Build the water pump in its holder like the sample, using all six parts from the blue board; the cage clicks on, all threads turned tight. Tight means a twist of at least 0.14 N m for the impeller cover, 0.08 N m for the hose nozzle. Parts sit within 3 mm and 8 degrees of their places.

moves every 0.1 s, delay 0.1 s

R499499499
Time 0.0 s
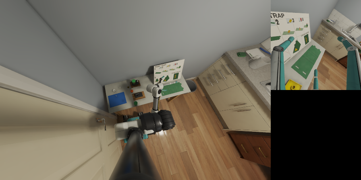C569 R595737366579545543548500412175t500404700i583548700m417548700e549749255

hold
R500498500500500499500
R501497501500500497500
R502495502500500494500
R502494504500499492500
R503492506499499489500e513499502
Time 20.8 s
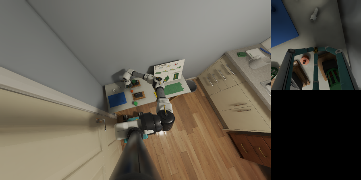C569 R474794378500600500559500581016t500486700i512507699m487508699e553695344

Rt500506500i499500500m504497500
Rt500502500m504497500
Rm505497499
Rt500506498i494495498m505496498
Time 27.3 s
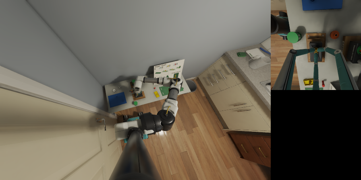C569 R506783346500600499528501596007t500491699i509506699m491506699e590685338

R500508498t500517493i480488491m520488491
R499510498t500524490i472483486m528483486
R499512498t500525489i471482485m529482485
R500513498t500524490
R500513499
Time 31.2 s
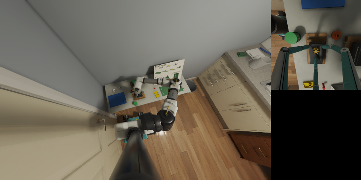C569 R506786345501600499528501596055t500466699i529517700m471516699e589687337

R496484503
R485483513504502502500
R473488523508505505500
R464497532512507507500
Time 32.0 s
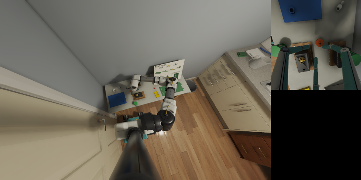C569 R491785359494599510537492593055t500466699i529517700m471516699e582688340

R485516514490507495500
R492510506492505496500
hold
hold
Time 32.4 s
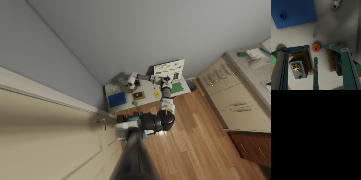C569 R487790363499600501543500590055t500466699i529517700m471516699e571691343

R500500499
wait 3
R499499499
R499501499
R498505499
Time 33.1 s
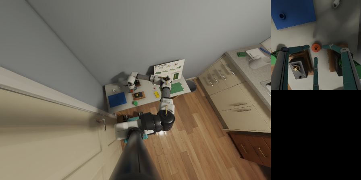C569 R487790364500600500544500590055t500466699i529517700m471516699e570692343

R498511499
R498516499
R498517499
R498515499
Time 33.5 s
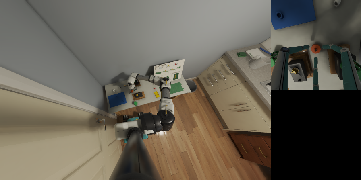C569 R487794364500600500544500590055t500466699i529517700m471516699e569693342

R499512500
R499508499
R500505499
R499503499
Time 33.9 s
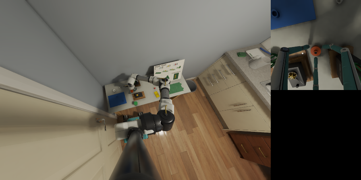C569 R487798364500600500544500590055t500466699i529517700m471516699e568695342

R499501499
hold
hold
Rt500503500i497498500m502499500
Rt500508500i492495500m507496500
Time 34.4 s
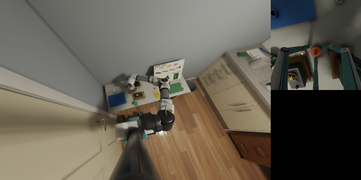C569 R487799364500600500544500590055t500466699i529517700m471516699e568696342

Rt500512500i489493500m510494500
Rt500501500i498499499m502499500
Rt500507498i491495497m508496498
Rt500513496i483490494m517491494
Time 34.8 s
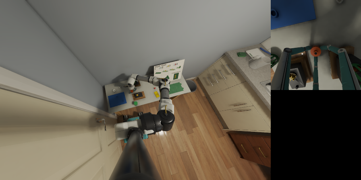C569 R487799364500600500544500590039t500474699i522512699m478513700e568696342

Rt500521494i475486491m525486491
Rt500519494m524486491
R500497499
R500489499t500517495i476486491
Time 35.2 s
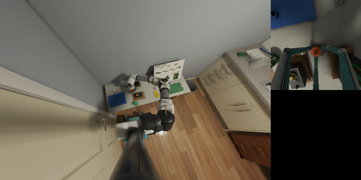C569 R487799364500600500544500590033t500478698i519512699m480512699e568696342

R502478497501498500500
R509464490504489501500
R519455481509476503500
R531453471512462503500
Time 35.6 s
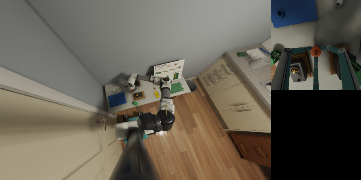C569 R489792362499600502538498592033t500478698i519512699m480512699e571693342

R539458462513451501500
R541469461506445497500e549464491
R537480464498444493500
R528491474492450491500
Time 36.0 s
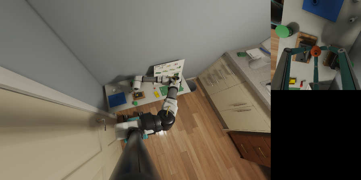C569 R500779353494599512487487598033t500478698i519512699m480512699e587682340

R518499482489459491500
R510502490491473494500
hold
hold
